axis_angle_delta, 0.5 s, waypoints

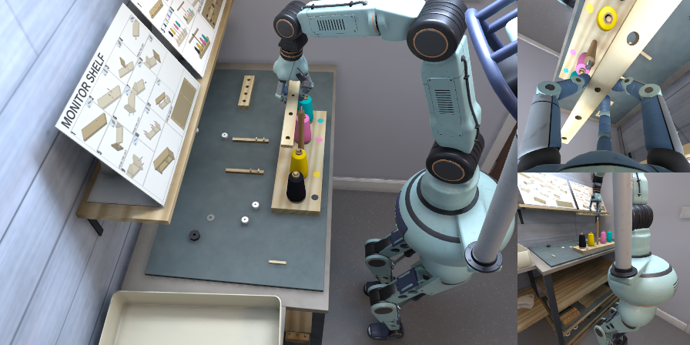R 408 -198 1158, 5 -1 -100, 100 -6 5, 30, tips 0 -30 147, 15 12 144, -16 12 144. Base. Camera 374 771 2053, 10 -61 -79, -100 -6 -8

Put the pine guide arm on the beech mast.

position: -2.1 1.2 -1.0; rotation: 0.19 0.96 0.20 4.3; gripper: 1.5; thumb: 0.0 1.9 -0.7; index: -0.2 -1.3 -0.3; middle: -0.1 -1.0 -0.1
base: 0.0 0.0 0.0
